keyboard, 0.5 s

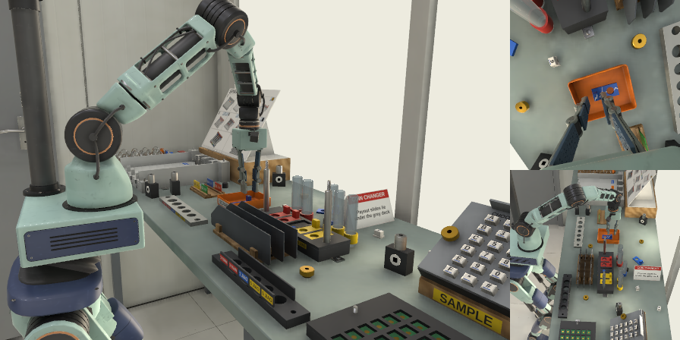R -16 320 1237, 0 100 0, -90 0 -44, 27. Base. Camera 383, 0 21 98, 100 0 0

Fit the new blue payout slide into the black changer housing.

> d75 r55 s26 e14
